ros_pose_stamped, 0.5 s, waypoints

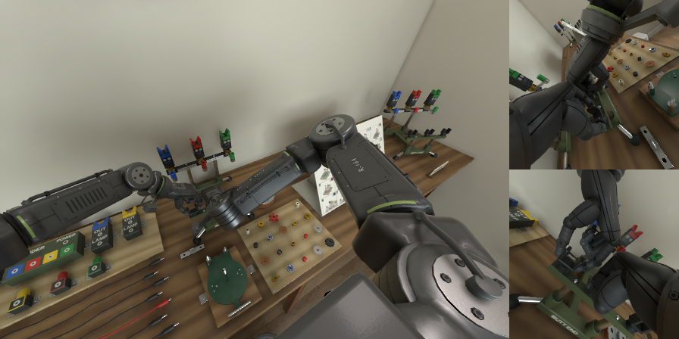R 524 -107 960, 28 -2 -96, 96 0 28, 0, tips 18 37 68, 15 41 105, 5 36 63, -8 34 55, -19 33 50. L 528 -50 972, -11 0 -99, -7 100 0, 14, tips 13 -21 104, 13 -59 105, 5 -38 53, -8 -35 48, -18 -34 43. Base. Head -30 43. Camera 126 -42 1477, 63 -37 -68, -51 -86 0
right_pose: {position: {x: 0.5241, y: -0.1072, z: 0.9604}, orientation: {x: 0.702, y: 0.698, z: 0.094, w: 0.110}}
right_gripper: {position: 0.0000}
right_thumb: {thumb_x: 0.0182, thumb_y: 0.0375, thumb_z: 0.0680}
right_index: {index_x: 0.0148, index_y: 0.0408, index_z: 0.1049}
right_middle: {middle_x: 0.0050, middle_y: 0.0363, middle_z: 0.0627}
right_ring: {ring_x: -0.0081, ring_y: 0.0340, ring_z: 0.0553}
right_little: {little_x: -0.0190, little_y: 0.0325, little_z: 0.0499}
left_pose: {position: {x: 0.5285, y: -0.0502, z: 0.9718}, orientation: {x: 0.035, y: -0.998, z: 0.000, w: 0.055}}
left_gripper: {position: 0.0144}
left_thumb: {thumb_x: 0.0127, thumb_y: -0.0213, thumb_z: 0.1042}
left_index: {index_x: 0.0128, index_y: -0.0590, index_z: 0.1051}
left_middle: {middle_x: 0.0050, middle_y: -0.0377, middle_z: 0.0527}
left_ring: {ring_x: -0.0080, ring_y: -0.0346, ring_z: 0.0476}
left_little: {little_x: -0.0181, little_y: -0.0339, little_z: 0.0433}
base: {forward: 0.0000, left: 0.0000, turn_left: 0.000}
head: {pan: -0.531, tilt: 0.752}

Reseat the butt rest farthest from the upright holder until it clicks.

right_pose: {position: {x: 0.5241, y: -0.1061, z: 0.9492}, orientation: {x: 0.702, y: 0.692, z: 0.109, w: 0.125}}
right_thumb: {thumb_x: 0.0188, thumb_y: 0.0380, thumb_z: 0.0681}
right_index: {index_x: 0.0148, index_y: 0.0406, index_z: 0.1049}
right_middle: {middle_x: 0.0053, middle_y: 0.0362, middle_z: 0.0630}
right_ring: {ring_x: -0.0085, ring_y: 0.0337, ring_z: 0.0559}
right_little: {little_x: -0.0186, little_y: 0.0324, little_z: 0.0503}
left_pose: {position: {x: 0.5288, y: -0.0506, z: 0.9720}, orientation: {x: 0.032, y: -0.998, z: 0.005, w: 0.052}}
left_gripper: {position: 0.0006}
left_thumb: {thumb_x: 0.0167, thumb_y: -0.0583, thumb_z: 0.0862}
left_index: {index_x: 0.0197, index_y: -0.0209, index_z: 0.0852}
left_middle: {middle_x: 0.0050, middle_y: -0.0377, middle_z: 0.0526}
left_ring: {ring_x: -0.0081, ring_y: -0.0347, ring_z: 0.0474}
left_little: {little_x: -0.0178, little_y: -0.0340, little_z: 0.0433}
base: {forward: 0.0002, left: 0.0001, turn_left: 0.000}
head: {pan: -0.530, tilt: 0.752}
